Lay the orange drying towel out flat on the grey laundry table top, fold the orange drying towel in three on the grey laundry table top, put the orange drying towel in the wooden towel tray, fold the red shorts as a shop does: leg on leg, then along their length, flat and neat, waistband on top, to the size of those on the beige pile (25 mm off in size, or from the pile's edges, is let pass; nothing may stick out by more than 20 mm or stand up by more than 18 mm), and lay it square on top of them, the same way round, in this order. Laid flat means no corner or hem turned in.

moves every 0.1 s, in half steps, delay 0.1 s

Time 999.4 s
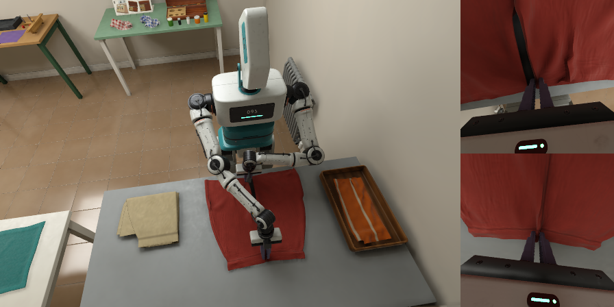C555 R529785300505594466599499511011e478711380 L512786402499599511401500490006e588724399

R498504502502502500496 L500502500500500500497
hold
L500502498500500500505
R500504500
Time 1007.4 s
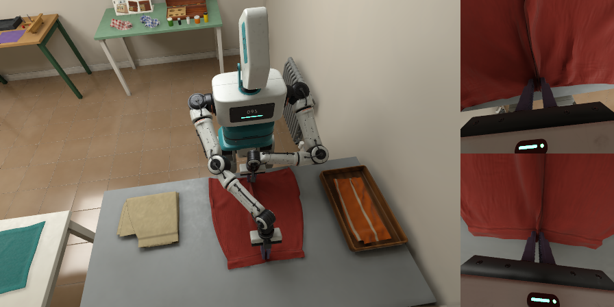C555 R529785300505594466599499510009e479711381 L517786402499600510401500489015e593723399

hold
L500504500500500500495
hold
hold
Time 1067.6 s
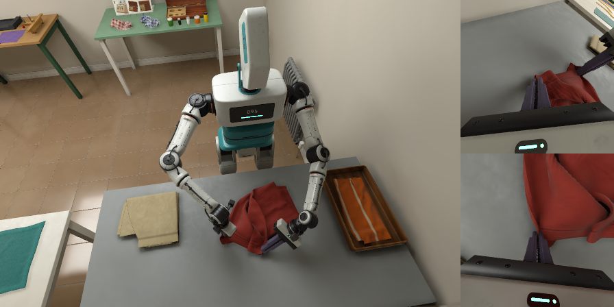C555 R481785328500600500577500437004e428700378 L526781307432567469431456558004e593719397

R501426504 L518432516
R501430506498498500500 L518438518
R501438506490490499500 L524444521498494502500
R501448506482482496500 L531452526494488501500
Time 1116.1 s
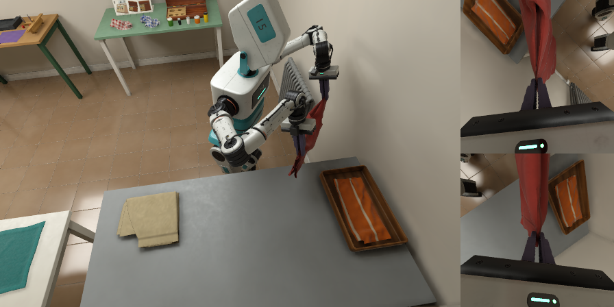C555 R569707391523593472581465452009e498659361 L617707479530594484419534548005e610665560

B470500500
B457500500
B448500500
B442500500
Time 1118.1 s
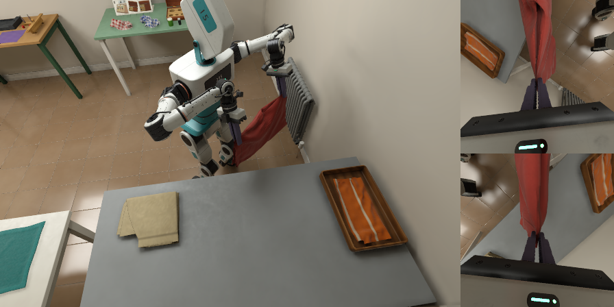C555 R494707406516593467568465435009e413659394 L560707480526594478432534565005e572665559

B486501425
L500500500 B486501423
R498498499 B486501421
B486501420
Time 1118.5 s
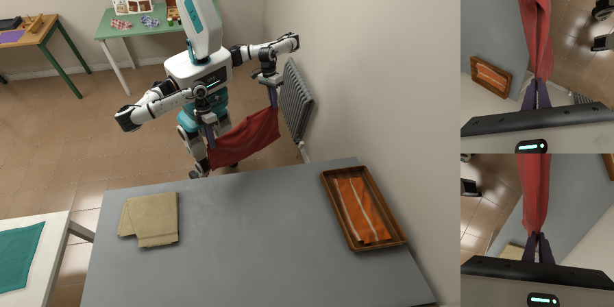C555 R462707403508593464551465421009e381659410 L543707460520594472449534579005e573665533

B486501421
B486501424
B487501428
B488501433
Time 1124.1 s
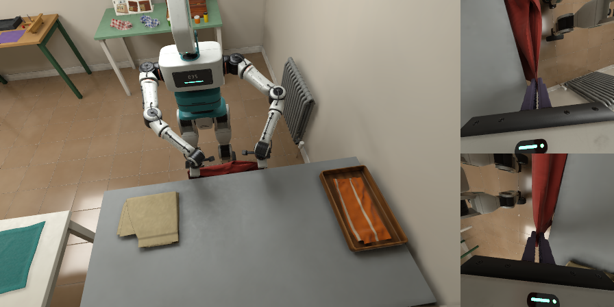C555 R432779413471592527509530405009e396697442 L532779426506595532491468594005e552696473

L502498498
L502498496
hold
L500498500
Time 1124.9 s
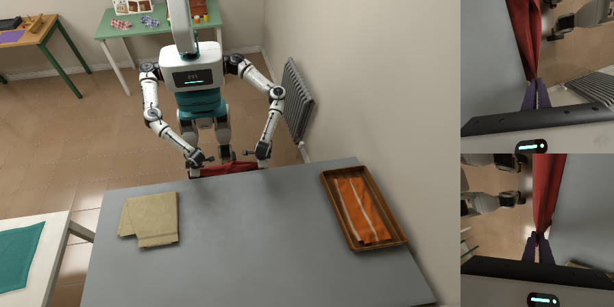C555 R432779413471592527509530405009e396697442 L532779426506595532491469595005e551696473

hold
hold
hold
hold
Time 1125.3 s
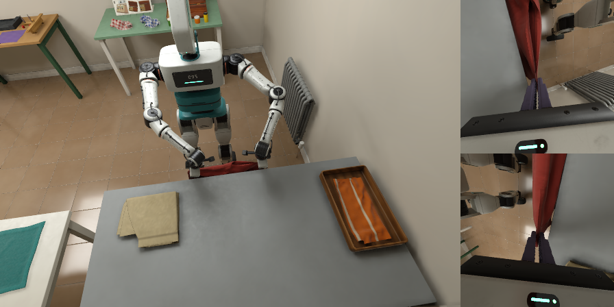C555 R432779413471592527509530405009e396697442 L532779426506595532491469595005e551696473

hold
hold
hold
hold
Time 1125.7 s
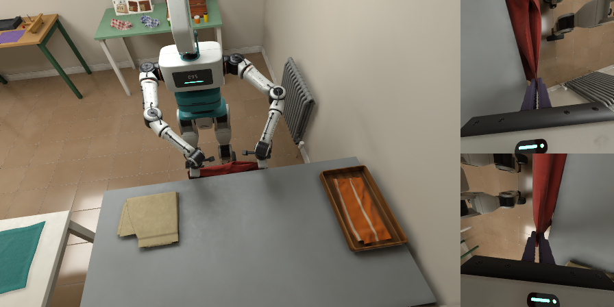C555 R432779413471592527509530405009e396697442 L532779426506595532491469595005e551696473

hold
hold
hold
hold
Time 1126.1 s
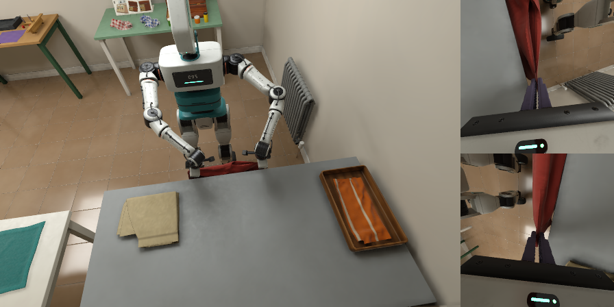C555 R432779413471592527509530405009e396697442 L532779426506595532491469595005e551696473

hold
hold
hold
hold
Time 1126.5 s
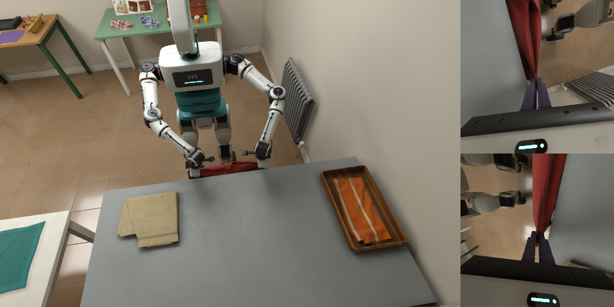C555 R432779413471592527509530405009e396697442 L532779426506595532491469595005e551696473

hold
hold
hold
hold
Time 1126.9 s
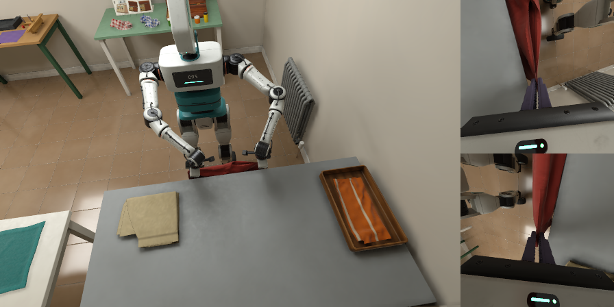C555 R432779413471592527509530405009e396697442 L532779426506595532491469595005e551696473

hold
hold
hold
hold
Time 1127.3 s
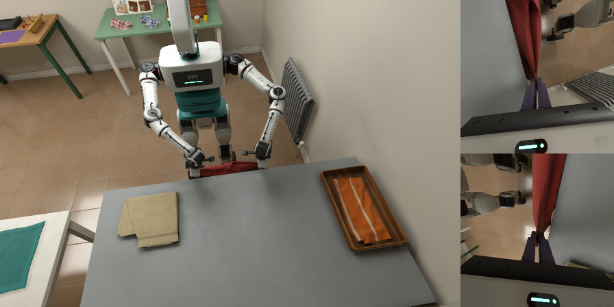C555 R432779413471592527509530405009e396697442 L532779426506595532491469595005e551696473

hold
hold
hold
R499494492498500500500 L503494492
R498490486 L506488487498500500500
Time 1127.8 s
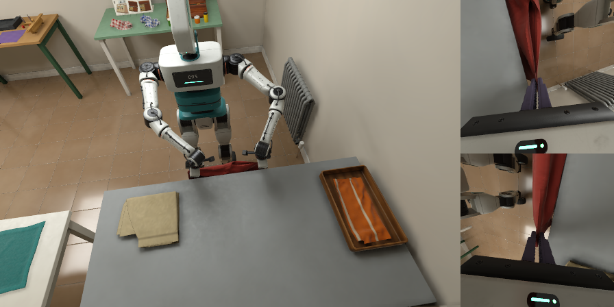C555 R432779413471592526509530405009e396697442 L532778425506595532491469595005e551696473

R498486482498500500500 L506486485
R500488482498500502500 L508490483496500500500
R500498478496500502500 L504498478496500498500
R501508476494500499500 L505506474494500497500
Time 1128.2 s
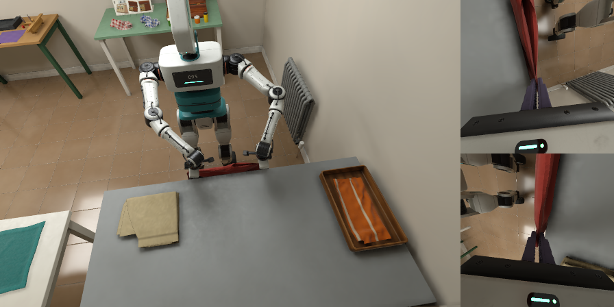C555 R432776409471592525509529405009e398696442 L533776422506595530491471595005e551695472

R501512472492500499500 L505512472494502499500
R503510472492500499500 L505510474494500499500
R502506484 L502506484
R501502494 L501502494496500498500
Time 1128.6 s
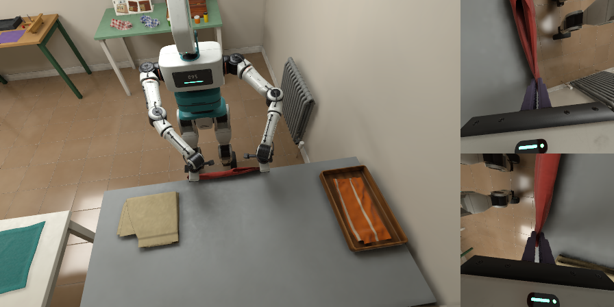C555 R432778403472594521509524403009e402697444 L534778416507596526491474596005e548696470

hold
hold
L502498498500500500500
B501500500
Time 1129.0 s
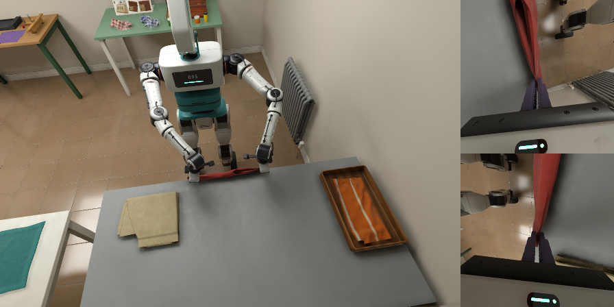C555 R432779403472594520509524403009e403698444 L534779416507597525490476597005e548696470

L500500500 B508500500
B520500500
B533500501
B544500501
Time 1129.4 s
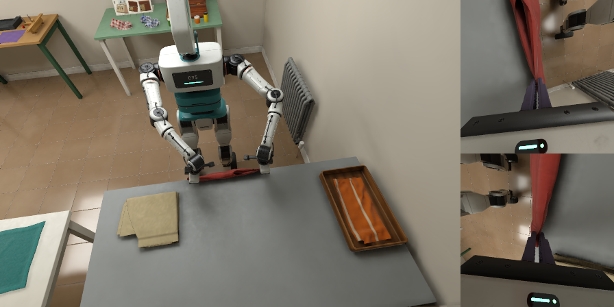C555 R433778397472594520509523403009e404698436 L535778411507597525490476597005e549696462

B552500501
B558500500
B562500500
B564500501
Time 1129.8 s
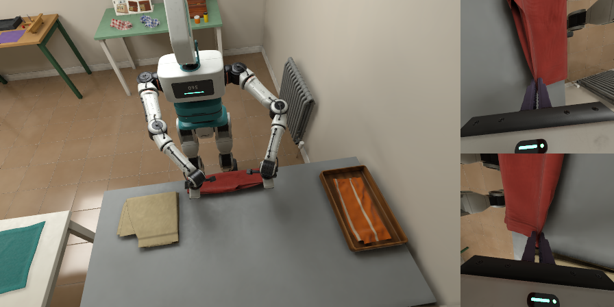C555 R435778377472594520509524403009e406698418 L537778391507597525490476597005e551696445

B562500501
B557500501
B550500501
B542500501
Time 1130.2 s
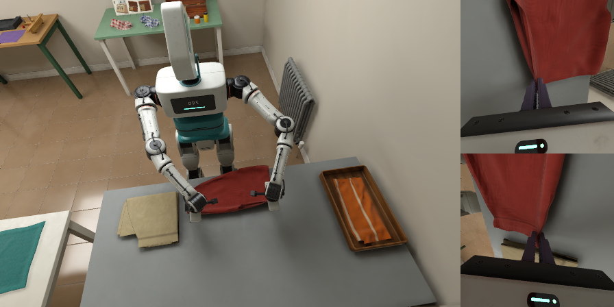C555 R439779350471594520509524403009e410698391 L541779363507597525490476596005e554696418

B532500500
B520500500
hold
hold
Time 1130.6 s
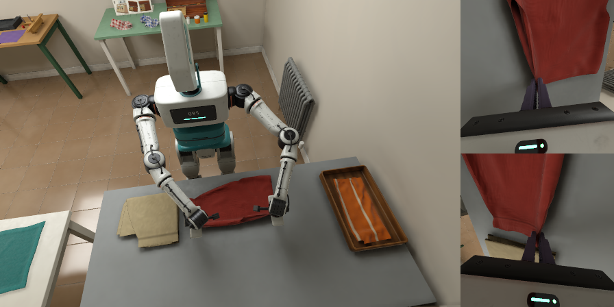C555 R441779335471594520509524403009e412698376 L543779348507596525490475596005e555696403

hold
hold
hold
hold
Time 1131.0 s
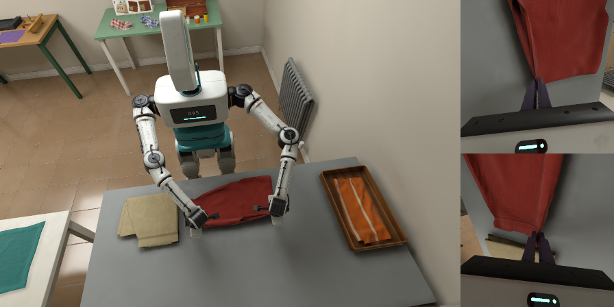C555 R441779336471594520510523403009e411698377 L543778349507597525490476596005e555696403

hold
hold
R500506498498500500500 L500506498498500500500
R502512496494500497500 L498512496496500500500
R502516496494500497500 L499516494494502499500
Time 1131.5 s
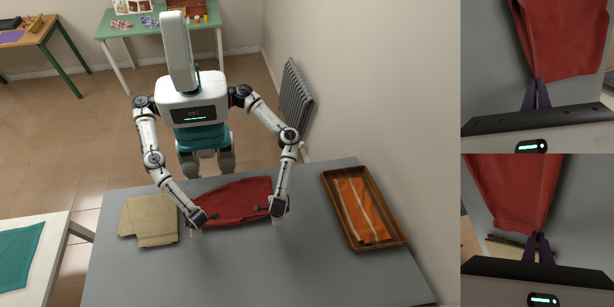C555 R441779335472594519510522403009e410698376 L543779349507597524490477597005e556697403

R500516496494500497500 L499516494494502499500
R501516494494502497500 L500516496494500499500
R501514494492502497510 L501516494494500499507
R503510490491500495504 L501510490490500501500
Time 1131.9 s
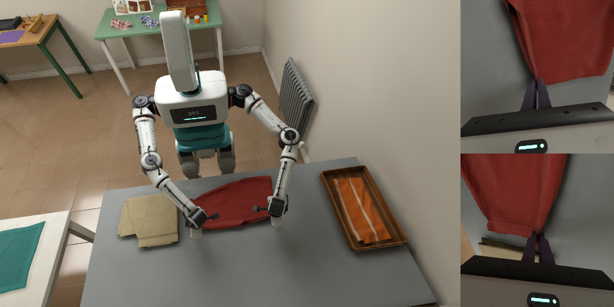C555 R441782334474595515509518402009e408699376 L543782348508598520490480598005e556698404

R501504488489500493516 L499504490486500500520
R501502488487500492500 L501502488486500500500
R502502486487500492529 L502500486486500502513
R502500486487500490500 L502500486486500502500
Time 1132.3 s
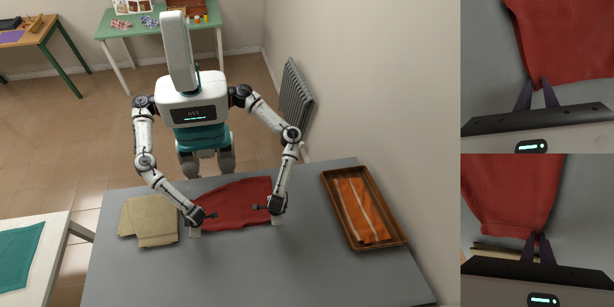C555 R441784332479597506510508401019e399697374 L543784345508599510490490599035e560698408

R501498488487500490521 L501500488486500502512
R501500488489500491500 L501500488486500502500
R501502488489500491500 L501500488488500503500
R504500486489500491500 L502500486490500503500
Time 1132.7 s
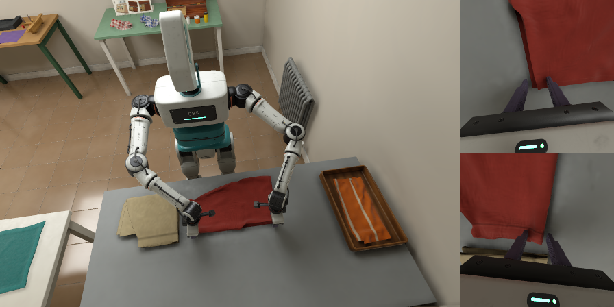C555 R442784329485599497510498401051e392696373 L543784342506600499490501600050e564698412

R502498484491500493500 L502500484490500501500
R502498484493500493500 L502500484492500501500
R502500484495500491500 L502498484492500503500
R504500484493500491500e486492498 L502498484492500503500
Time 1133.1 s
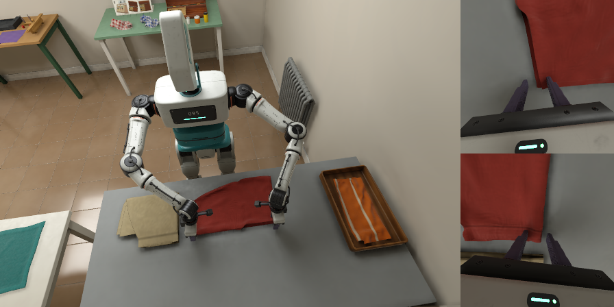C555 R442784326490599491510492401051e389695372 L543784339505600493490507599050e565698413

R502500484493500493500 L502498484492500503500
R502498484493500493500 L502498484492500503500
R502494486493498491500 L504494486492500503500
R501474494497498492500 L501474494495502505500
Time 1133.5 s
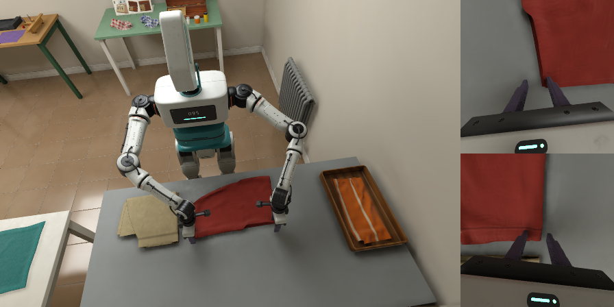C555 R443783323496599486509486401051e386694372 L544783336502599487490513599050e566698414

R498450502501498492500 L500450504499502508500
R499438508503498492500 L499438508501502508500e515470512
R499442508505500493500 L499442508501502508500
R500464504503500494500 L500466504
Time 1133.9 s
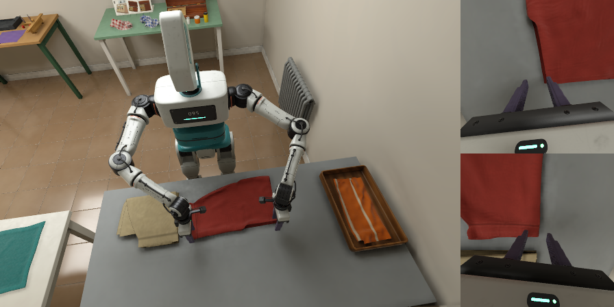C555 R443773323504599485510485402051e378689372 L544773336497599485491515598050e569693417

L500490502
hold
L500500500
hold
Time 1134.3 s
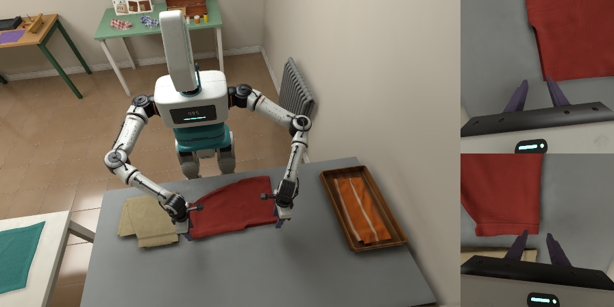C555 R442770323505599486510486401051e377688372 L544770337495599485491514599050e570693418

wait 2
L498502500
hold
L500502502
hold
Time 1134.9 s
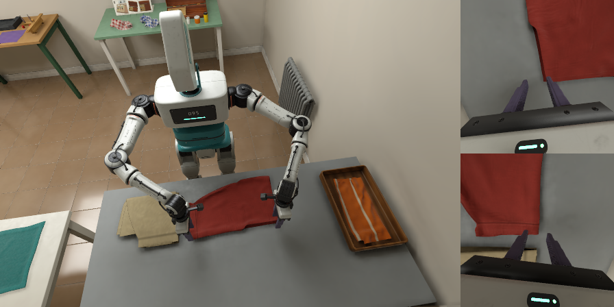C555 R442770323505599486510486401051e377688372 L544770337495599485491514599050e570693417

hold
R530498536505496493491 L496500536503498506492
R560496573510492487483 L490500569505498511483
R570494587510492483500e498500500 L488498585505500511500
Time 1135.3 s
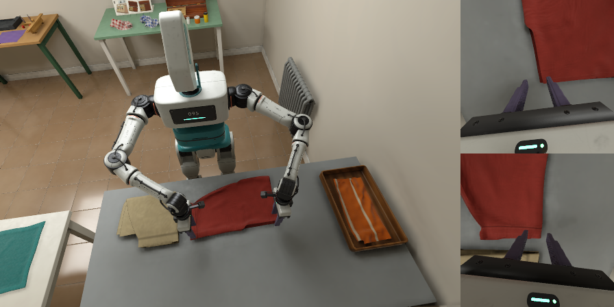C555 R447770328509599489511488401051e377689373 L543770342493599487490512599050e571693420

R570494587510492483474e500504500 L486498583507500511478
R567496584510492483500e502510500 L488500583509498511500
R569496585512492483487 L488500583509498513492
R571496585512492483500 L488500583507500513500
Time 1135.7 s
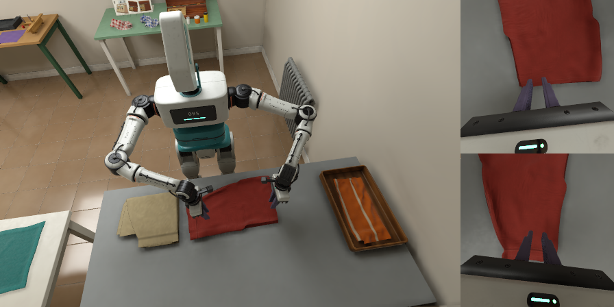C555 R462768347522598497516493402017e377690373 L540770360485598491488507599017e579692433

R570496587510490483492 L488502583507500511492
R571496585510490483500 L486502583509500511500
R569498585510492483500 L487502581507500511500
R565508580508492483500e524518501 L485510575505500507500
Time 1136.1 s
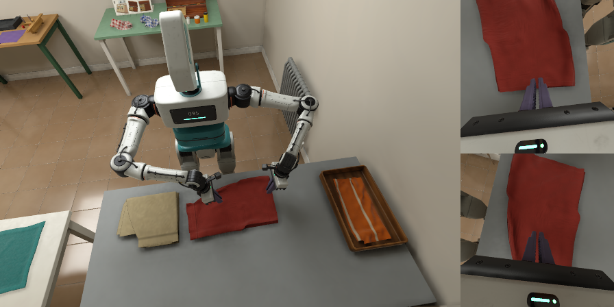C555 R480768368535593507523499403007e382696373 L537770381476597495487501599008e584690451

R559518577506494485500e524524503 L482520568
R556524575506494485500e526532505 L478526564
R557524577506494485500 L481528562
R557522577504494484500 L481526562500500502500
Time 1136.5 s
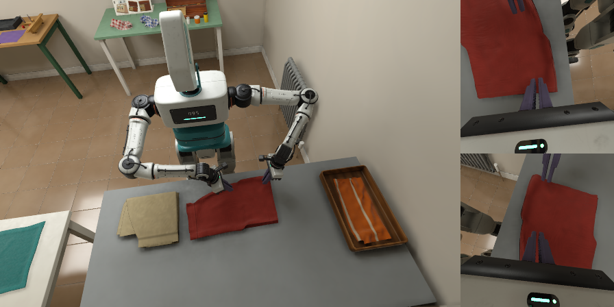C555 R491772383544589512527500404007e386700373 L533774394475597497487500599008e585689459

R554522573504494486500 L481526560
R531524544503496490500 L488524537
R511524513 L497524512
R500524498 L500524500
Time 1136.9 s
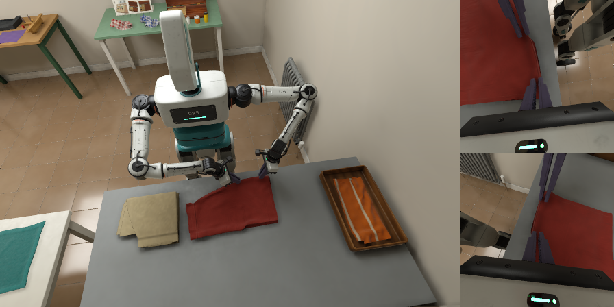C555 R500777396551585516530500405007e392707375 L530780404474597496487500599008e585688466

R498522498 L500522498
R498520500 L500522500
R500518500 L500522502
R500516498 L500514500
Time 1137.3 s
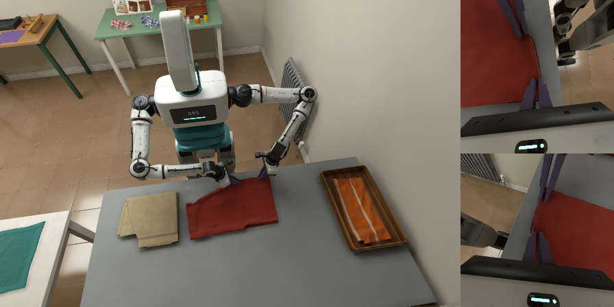C555 R500781395551585516530500405007e392710376 L530785404474596497487500599008e585689464

R496516498
R479510493500498500500
R457504485500496500500
R450500482500494500500
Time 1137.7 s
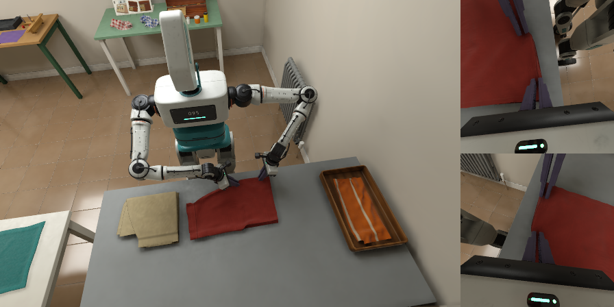C555 R497784394551585517531500405007e390712377 L530786403474596496487500599008e585689463

R450500484500494502500e454486497
R450500484500494502500e456484497
R450500484500492500500
R452500482500490500500
